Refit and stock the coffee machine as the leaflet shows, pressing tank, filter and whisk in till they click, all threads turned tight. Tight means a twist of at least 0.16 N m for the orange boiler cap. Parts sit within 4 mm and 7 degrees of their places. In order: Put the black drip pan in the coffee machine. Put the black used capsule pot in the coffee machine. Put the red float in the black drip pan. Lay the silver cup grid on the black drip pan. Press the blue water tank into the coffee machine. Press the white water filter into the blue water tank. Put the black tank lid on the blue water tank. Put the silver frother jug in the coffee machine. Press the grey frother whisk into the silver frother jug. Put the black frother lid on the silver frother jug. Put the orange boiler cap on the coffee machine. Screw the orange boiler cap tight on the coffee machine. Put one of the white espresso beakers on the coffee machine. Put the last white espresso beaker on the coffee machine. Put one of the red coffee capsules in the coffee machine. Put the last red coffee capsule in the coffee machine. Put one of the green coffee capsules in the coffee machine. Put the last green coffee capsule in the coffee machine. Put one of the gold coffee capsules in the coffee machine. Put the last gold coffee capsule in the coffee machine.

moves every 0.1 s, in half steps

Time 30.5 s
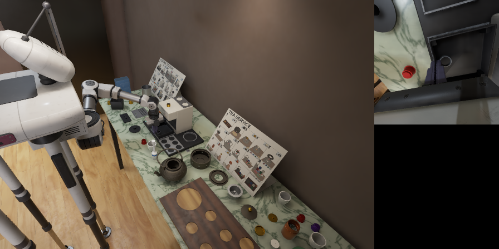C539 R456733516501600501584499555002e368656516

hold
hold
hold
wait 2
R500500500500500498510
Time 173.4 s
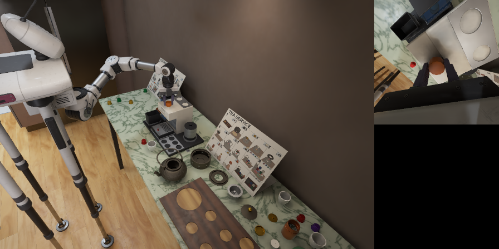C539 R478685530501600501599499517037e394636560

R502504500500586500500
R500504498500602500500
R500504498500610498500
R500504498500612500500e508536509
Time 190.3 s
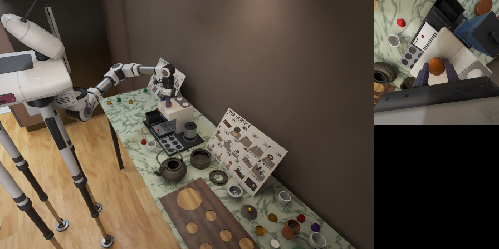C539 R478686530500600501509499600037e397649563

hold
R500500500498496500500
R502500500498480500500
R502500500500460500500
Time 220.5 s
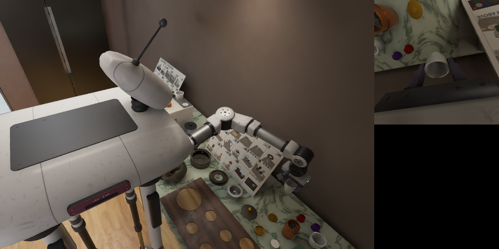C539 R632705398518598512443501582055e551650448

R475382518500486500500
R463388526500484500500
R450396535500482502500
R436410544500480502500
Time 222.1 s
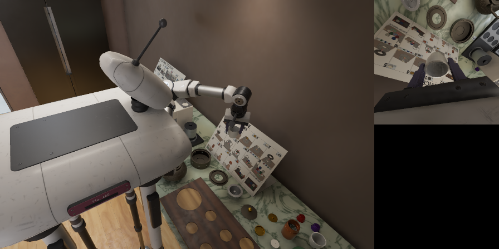C539 R562668449506598520402501521055e482631474

R413502590500470500500
R415500592500472502500
R420498595500472502500
R425500598500472500500
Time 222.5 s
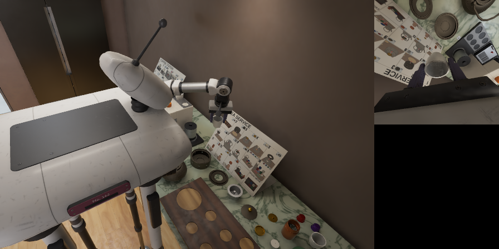C539 R545668469501598520400501500055e461636474

R427500600500474500500e423500476
R430500601500476502500e429482466
R432498603502478502500
R437500606502480500500
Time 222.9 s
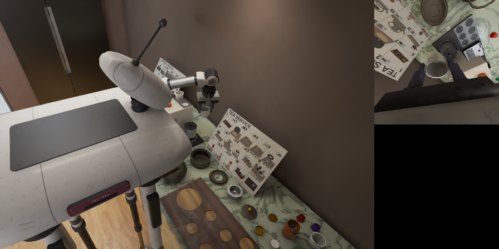C539 R530668491497598520401501483055e447636469

R439500607500480500500
R439500607500484500500
R441500607502488500500
R441504607502490500500
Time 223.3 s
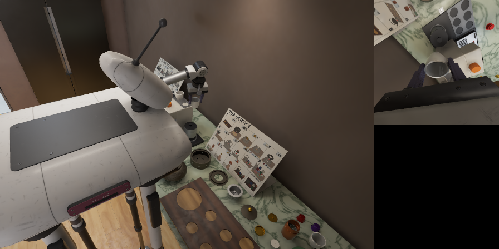C539 R517668514495598519404501472055e442639468

R443510606502492502500
R449520597
R458528581
R471532555502500500500
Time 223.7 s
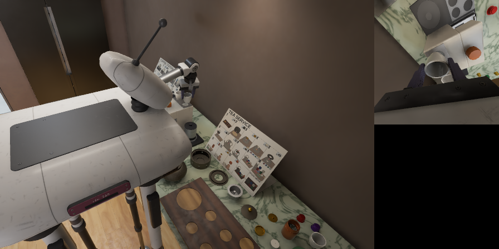C539 R506672532494598519405501469055e441642469

R486530532
R497524513
R501516504
hold
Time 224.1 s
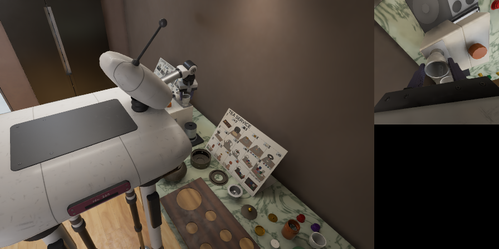C539 R505677535495598520405501469055e441645470

R500504500
hold
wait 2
R500500498
R497504497500500502500
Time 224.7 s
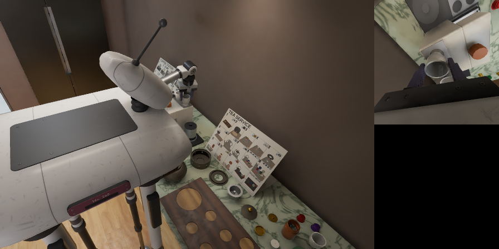C539 R505677535495598520405501470055e441646469

R497508497
R498510498
R500510500
R500510500
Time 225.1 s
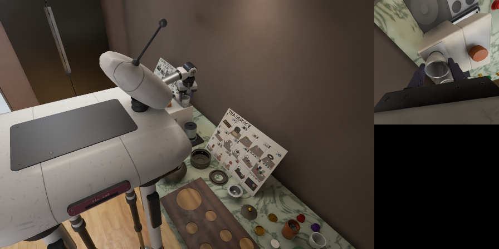C539 R505679535494598520405500469055e440646469

R500508500
hold
hold
R500500500
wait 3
R500500500500500500510
R500502500500500500509
R498504500
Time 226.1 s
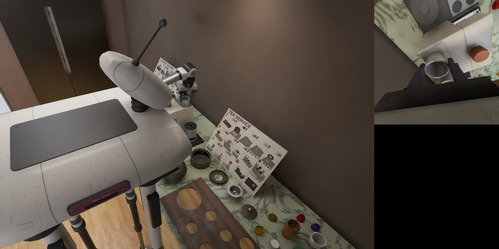C539 R505680535494598520405500470055e440647469

hold
R500502500
hold
hold
hold
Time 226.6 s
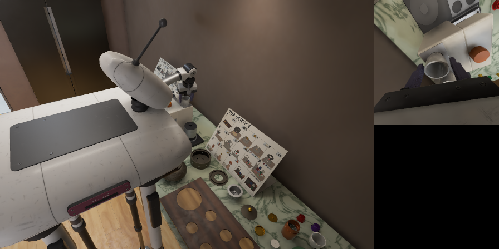C539 R505680535494598520405500470064e440647469

hold
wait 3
R501482496
R504464491
R508452482
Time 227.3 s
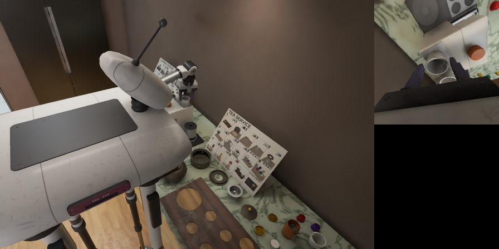C539 R505675533494598520405500469064e440645469

R514452470
R528464449
R541480426
R554494407498500500500
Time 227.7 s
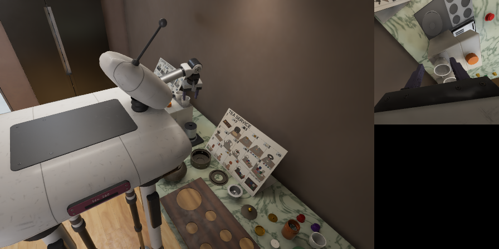C539 R512669521494598521405500470064e441640468

R559506395
R562514390496500499500
R562520388
R564522390496500499500
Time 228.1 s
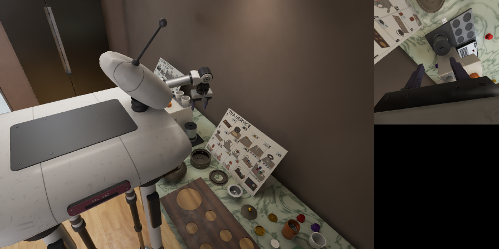C539 R525672498494598519405500470064e443638468

R564522390496500499500
R564522390496500499500
R564524390495500497500
R567524392493500497500
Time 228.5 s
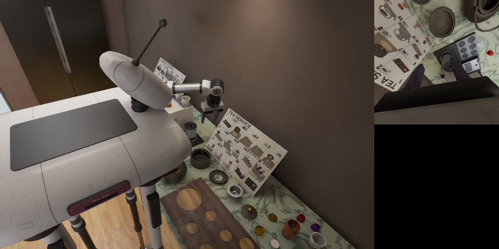C539 R538677475495598517405500469064e451636471

R569524393494500499500
R573524394494500499500
R576524396493500497500
R577522400493500497500e601496513
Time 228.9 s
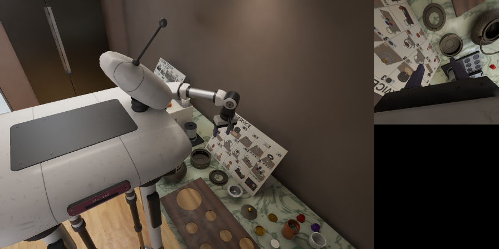C539 R554682453496599513405500469064e469632474

R579522403e614516516
R584524404493500497500e621518509
R587524408
R587522412495500497500
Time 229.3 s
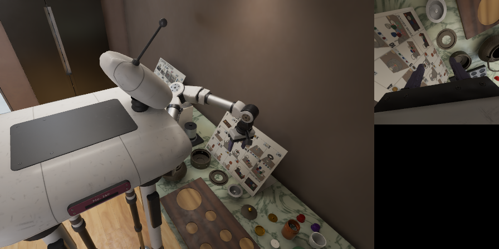C539 R572687433497599510405500469064e494634475

R590522413495500497500e625530483
R594524416495500497500e626542477
R597526418493500497500
R597524420
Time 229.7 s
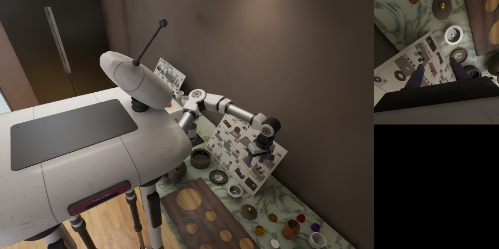C539 R589691417498600506405500469064e520639469

R600522423495500497500
R603524427
R603526429497500497500
R601528429497502497500
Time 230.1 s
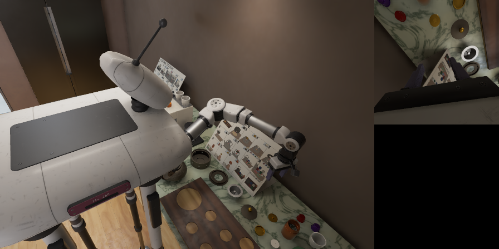C539 R613697399499600503405500469064e541643455

R599532430
R599538430497500497500
R598546432
R593556437
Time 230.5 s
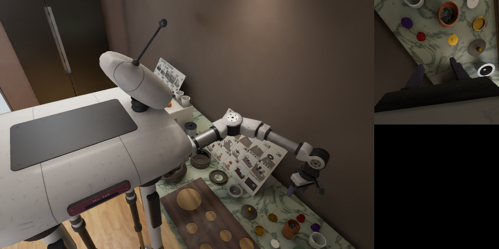C539 R633705383499600501405499469064e558649437

R582566445
R566574457
R549578469
R529566483
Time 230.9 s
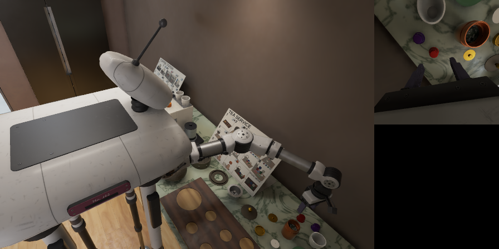C539 R646721374499600501405499469064e568659420

R515550495
R507532503
R502520502
hold
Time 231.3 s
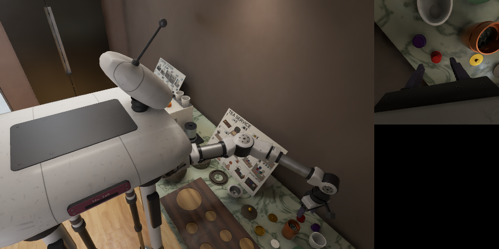C539 R647727374500600501405500469064e569664418

R500502500
hold
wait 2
R501520504498500498482
R501538506
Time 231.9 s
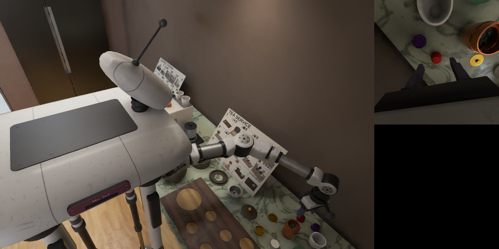C539 R647728374500600501405501469064e569664418

R501548504
R500546502498502500500
R500534500
R500520502500500498500
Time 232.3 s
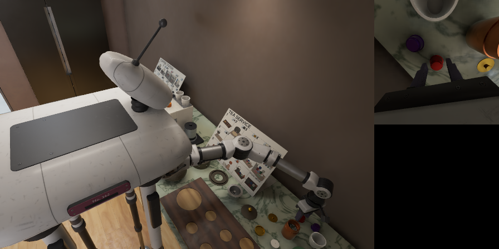C539 R647738375500600499405500470046e569669419

R500508500
hold
hold
R500500500500500500479
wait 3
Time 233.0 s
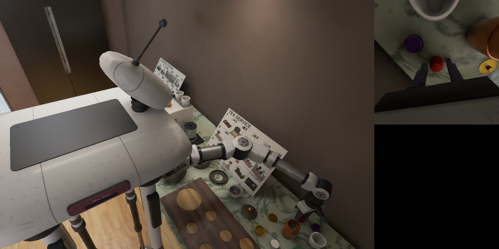C539 R647739375501600500405501470046e569670419

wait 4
R500500500500500500494
hold
hold
R500484498
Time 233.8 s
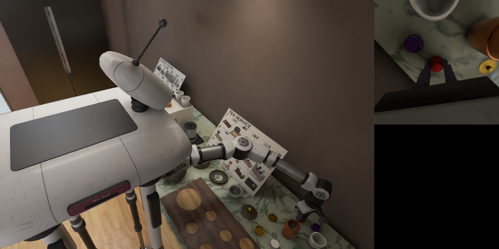C539 R647739375501600500405501470029e569670419

R499466496
R492444490
R481432478
R469420460
